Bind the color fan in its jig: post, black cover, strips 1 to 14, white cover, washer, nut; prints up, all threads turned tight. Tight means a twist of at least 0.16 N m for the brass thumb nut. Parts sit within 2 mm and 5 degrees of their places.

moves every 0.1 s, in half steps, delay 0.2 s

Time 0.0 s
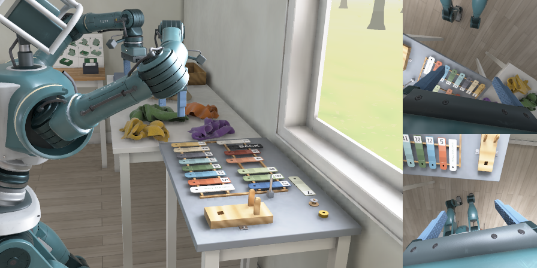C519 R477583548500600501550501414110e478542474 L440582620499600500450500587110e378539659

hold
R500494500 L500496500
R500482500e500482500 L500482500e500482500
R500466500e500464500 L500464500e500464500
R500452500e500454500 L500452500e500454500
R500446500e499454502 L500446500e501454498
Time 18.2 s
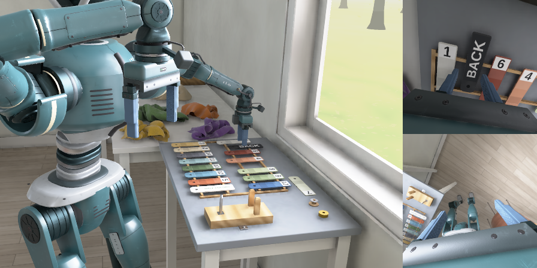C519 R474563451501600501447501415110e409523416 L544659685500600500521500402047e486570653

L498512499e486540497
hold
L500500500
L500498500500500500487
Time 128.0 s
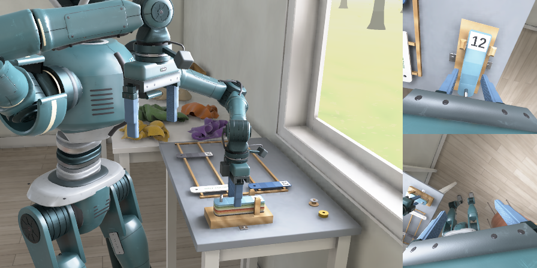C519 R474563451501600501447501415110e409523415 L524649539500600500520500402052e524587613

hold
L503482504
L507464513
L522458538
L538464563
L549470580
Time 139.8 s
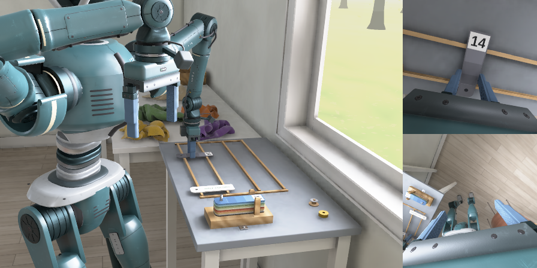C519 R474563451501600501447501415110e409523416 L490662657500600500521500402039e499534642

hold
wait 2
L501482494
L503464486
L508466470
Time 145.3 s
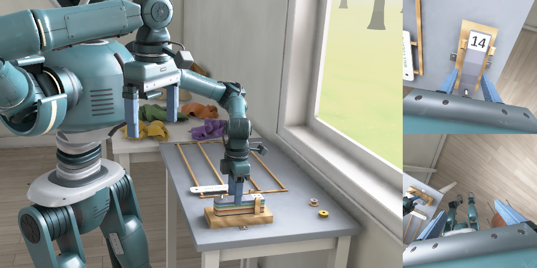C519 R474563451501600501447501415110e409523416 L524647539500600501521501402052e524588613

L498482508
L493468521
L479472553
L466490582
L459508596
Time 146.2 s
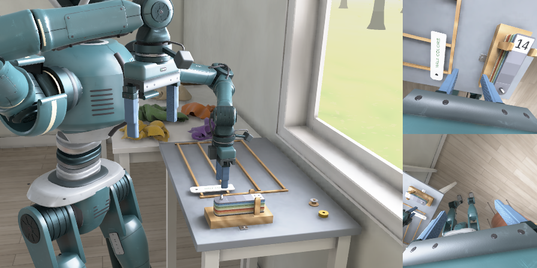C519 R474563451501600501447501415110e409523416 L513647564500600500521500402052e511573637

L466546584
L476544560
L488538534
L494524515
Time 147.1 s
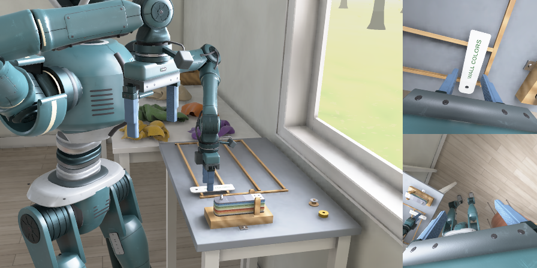C519 R474563451501600501447501415110e409523416 L505659583500600500521500402052e503562645

L501514498
hold
L500500500
hold
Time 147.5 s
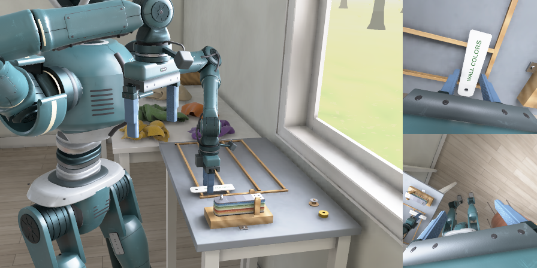C519 R474563451501600501447501415110e409523416 L506662583500600500521500402040e503564644

hold
L500500500500500500493
L500500500500500500504
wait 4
L502482497
L505464487
L514452462
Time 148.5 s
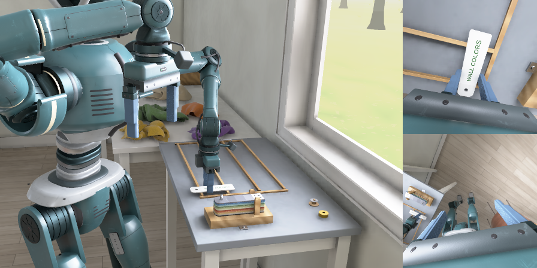C519 R474563451501600501447501415110e409523416 L506660582500600500521500402039e503563644

L526448437
L533448422
L533450417
L533452417e549548445
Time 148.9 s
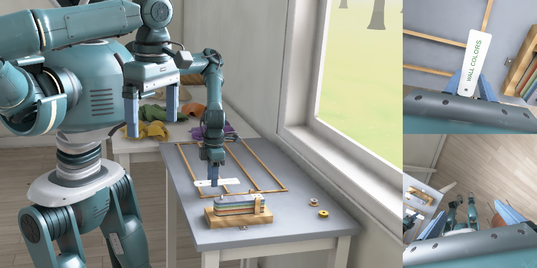C519 R474563451501600501447501415110e409523416 L510650571500600500521500402039e507568641

L534454416
L536464412
L533478413
L532492424
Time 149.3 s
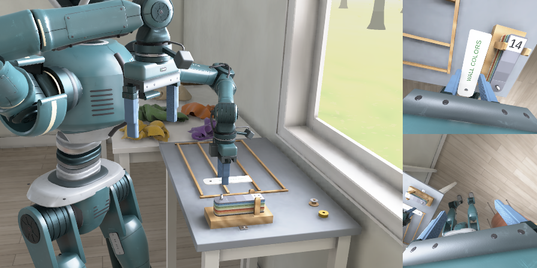C519 R474563451501600501447501415110e409523416 L518640553500600501521501402039e518578628

L525502439
L516506459
L509508475
L504508489
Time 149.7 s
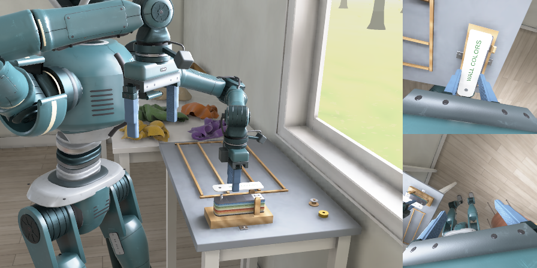C519 R474563451501600501447501415110e409523416 L523640540500600501521501402039e524585615

L502508497
hold
hold
hold
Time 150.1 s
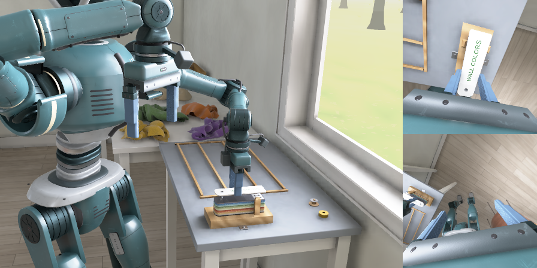C519 R474563451501600501447501415110e409523416 L524641538500600500521500402039e524586613

L499504502
L499510502
L500522500
L500528500
L500520500
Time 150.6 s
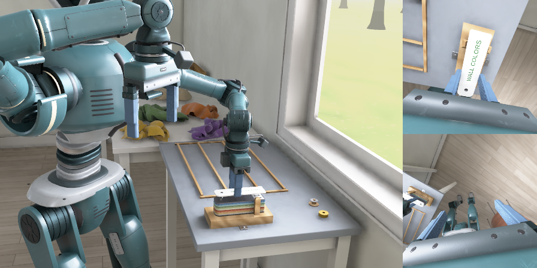C519 R474563451501600501447501415110e409523416 L524643539500600500521500402039e524587613

hold
hold
hold
L500502500
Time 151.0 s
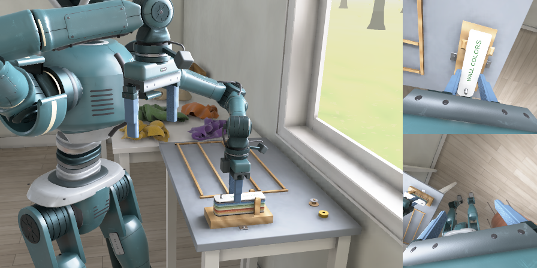C519 R474563451501600501447501415110e409523416 L524646539500600500521500402039e524588613

L500504500500500500513
hold
hold
hold
hold
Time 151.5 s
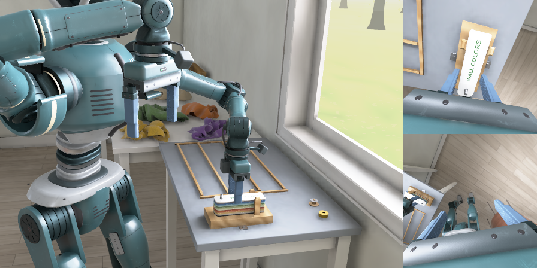C519 R474563451501600501447501415110e409523416 L524647539500600500521500402052e523588613

hold
L505480503500500500486
L517464507500498500500
L544464516500488500500
L570476526500476500500
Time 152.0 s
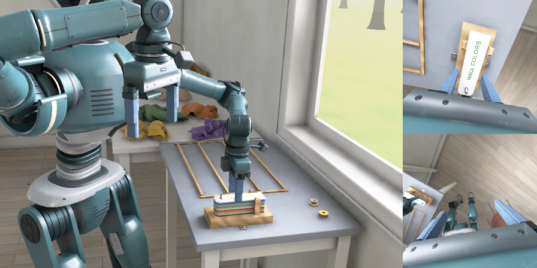C519 R474563451501600501447501415110e409523416 L526643539500600500522500402041e524586614

L580484529500468500500
L577490530500464500500
L573496530500462500500
L571504529500462500500
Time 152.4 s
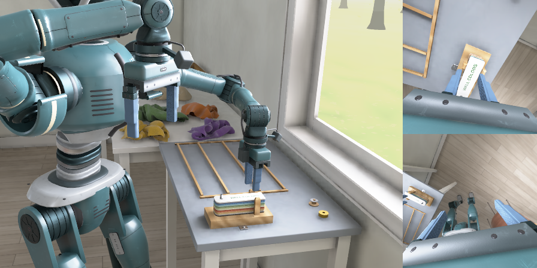C519 R474563451501600501447501415110e409523416 L541639545500600500542500409038e523582618

L572510527500462500500
L572516527501462498500
L570520526501462498500
L569524528500464500500
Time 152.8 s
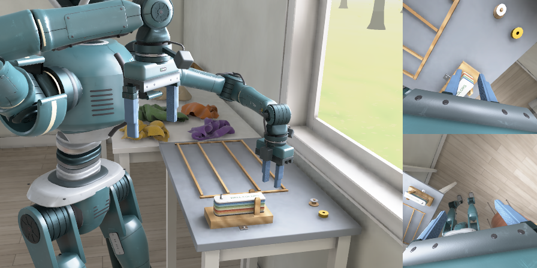C519 R474563451501600501447501415110e409523416 L556641551499600500566501424038e523582618

L569526528498464499500
L569526528499462497500
L569524525501462498500
L569524525500464500500
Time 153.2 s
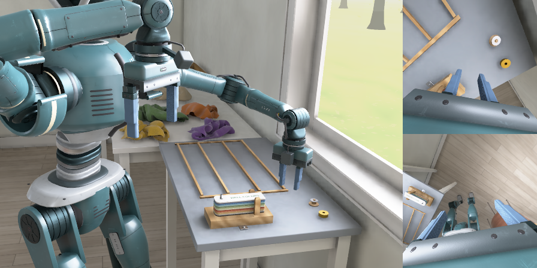C519 R474563451501600501447501415110e409523416 L571646557500600500584500445038e524584615

L574530528500468500500
L576534529501472498500
L556536522501484498500
L533534514
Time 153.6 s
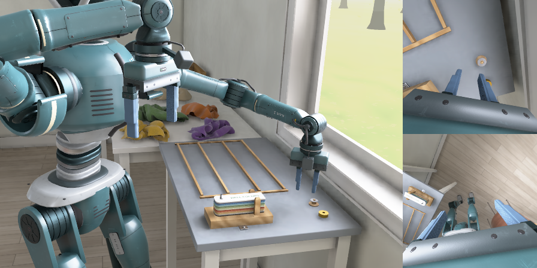C519 R474563451501600501447501415110e409523416 L586652563499600500594501467038e527586607

L515522506
hold
hold
hold
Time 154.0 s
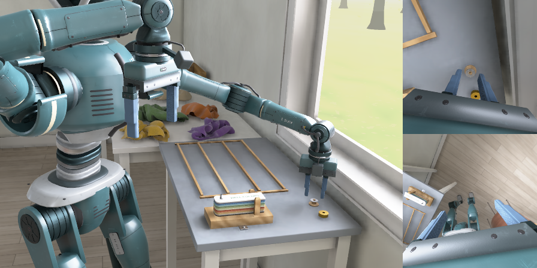C519 R474563451501600501447501415110e409523416 L591657565500600500595500469038e528588603

L501516498
L501528498500500500480
L501524498
hold
L500500500
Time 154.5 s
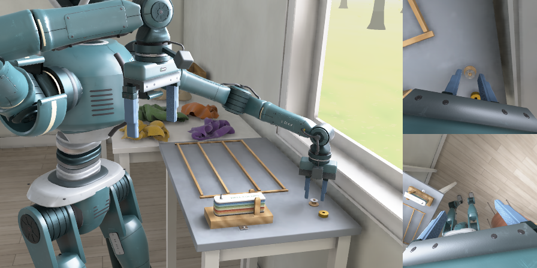C519 R474563451501600501447501415110e409523416 L591661564500600500595500469031e528589601

hold
hold
L500500500500498500495
hold
hold
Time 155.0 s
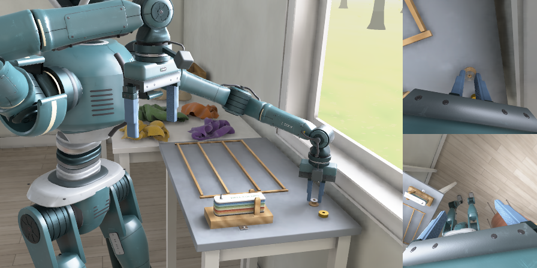C519 R474563451501600501447501415110e409523416 L591661565500600500595500469022e528589601

hold
hold
L497480498
L487462495500502500500
L459450486500508500500
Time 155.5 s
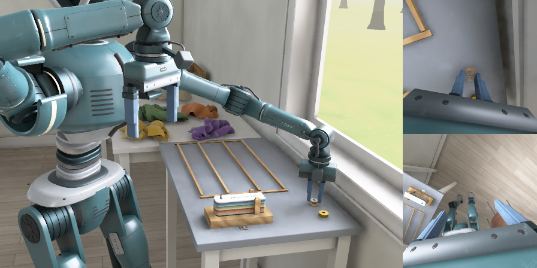C519 R474563451501600501447501415110e409523416 L591660564500600500595500470022e528589602

L433450476500514500500
L422456472500522500500
L422466472499530502500e489480540
L422470472499536502500
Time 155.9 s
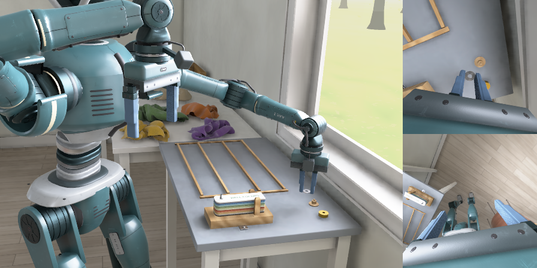C519 R474563451501600501447501415110e409523416 L579649560501600500592499460022e525585612

L423470473499538502500
L423470473501536503500
L423468473502536501500
L424468471500536500500
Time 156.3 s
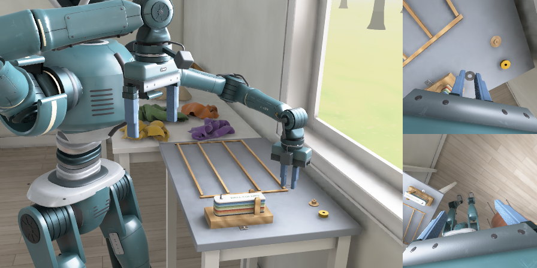C519 R474563451501600501447501415110e409523416 L563643554500600500578500438022e523582618

L423470473499536502500
L422480472499536502500
L422490472500536500500
L420500471500536500500
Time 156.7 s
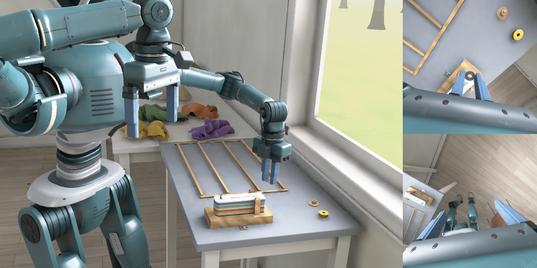C519 R474563451501600501447501415110e409523416 L546637548500600500559499419022e523581620

L418506470502536501500
L418508470501536503500
L420510471499534502500
L425510474500526500500
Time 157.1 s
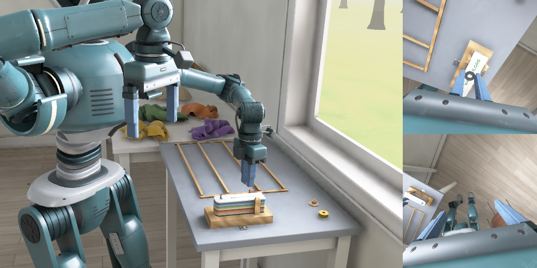C519 R474563451501600501447501415110e409523416 L529637542500600500535500406022e524584616

L435510477500518500500
L454510483499510502500
L474512490
L489512496500500500500
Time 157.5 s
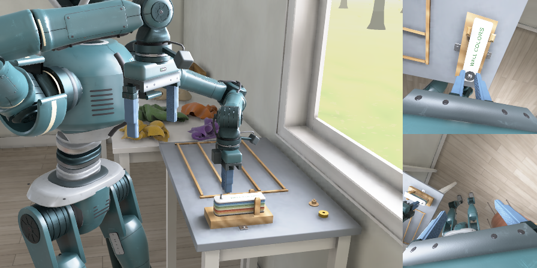C519 R474563451501600501447501415110e409523416 L516640537500600500521500402022e524588612

L497510498
L500506500
hold
hold
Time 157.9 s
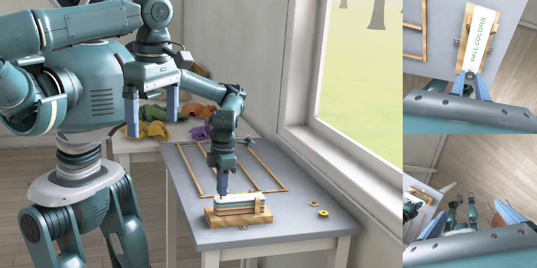C519 R474563451501600501447501415110e409523416 L514642536500600500521500402022e524589611

hold
L500502500
L502508501
L502520501
L500526500
L498518499
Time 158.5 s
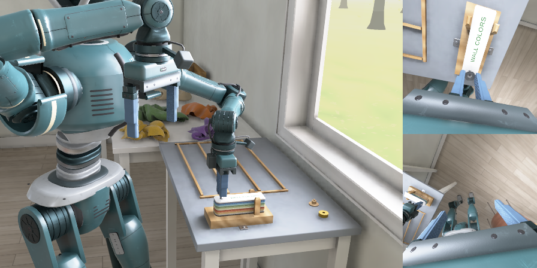C519 R474563451501600501447501415110e409523416 L514643537500600500521500402022e524590611

hold
hold
L500500500
L500500500500500500516
hold
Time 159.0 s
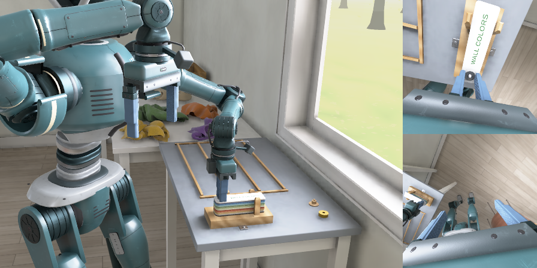C519 R474563451501600501447501415110e409523416 L514646537500600500521500402022e523591611

hold
hold
hold
hold
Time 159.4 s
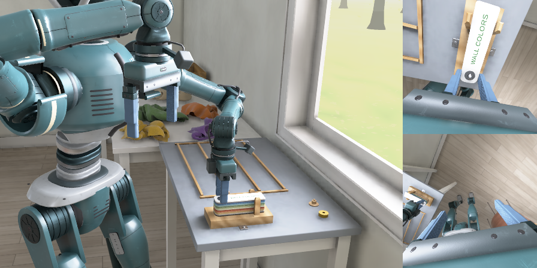C519 R474563451501600501447501415110e409523416 L514646537500600500521500402038e523591611

L504480500500500500506
L513462501
L545462505500490500500e508472509
L578476507500480500500e508470511
L594484509500472500500
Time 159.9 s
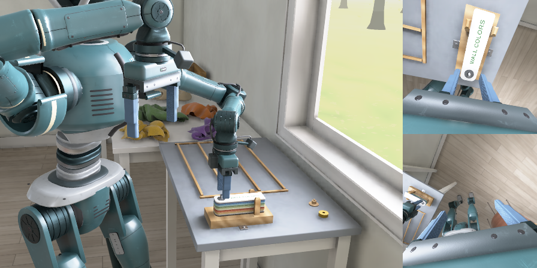C519 R474563451501600501447501415110e409523416 L518640537500600500524500403044e524588612

L594488509500468500500
L593490511500464500500
L591494510500464500500
L591502510500464500500
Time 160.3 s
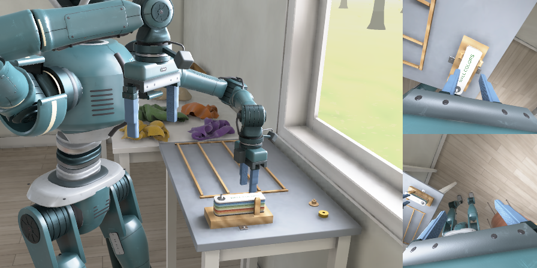C519 R474563451501600501447501415110e409523416 L538637539500600500545500411044e525584613

L589512509501464498500
L586524510501464498500
L586532510500464500500
L586534510500464500500
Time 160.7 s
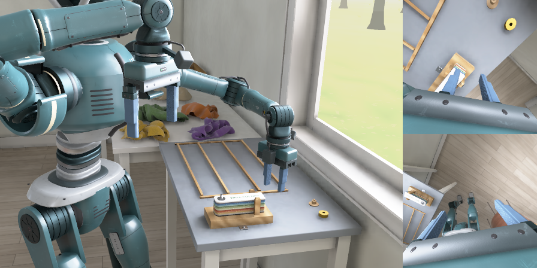C519 R474563451501600501447501415110e409523416 L557640541500600500567500426044e527584610

L585534509501464498500
L586536507499464497500
L587536508499466497500
L587538508501472498500
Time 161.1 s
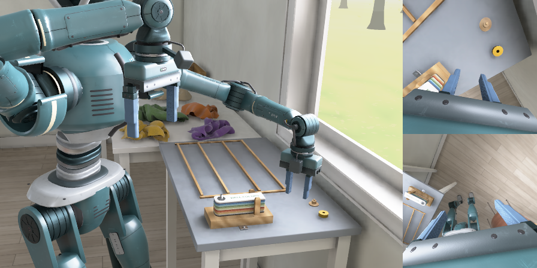C519 R474563451501600501447501415110e409523416 L575647543499600500585501447044e529587601

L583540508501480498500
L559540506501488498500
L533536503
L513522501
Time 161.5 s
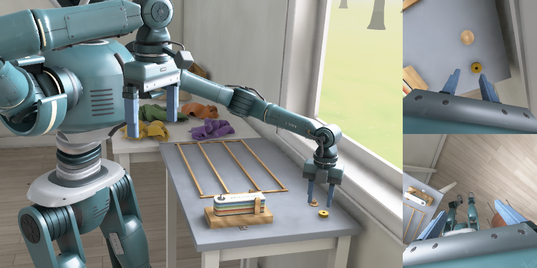C519 R474563451501600501447501415110e409523416 L592655545499600500592501461044e531588587

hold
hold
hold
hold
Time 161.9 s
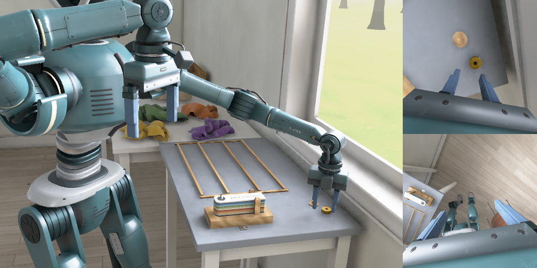C519 R474563451501600501447501415110e409523416 L593658545500600500592500461044e531588584

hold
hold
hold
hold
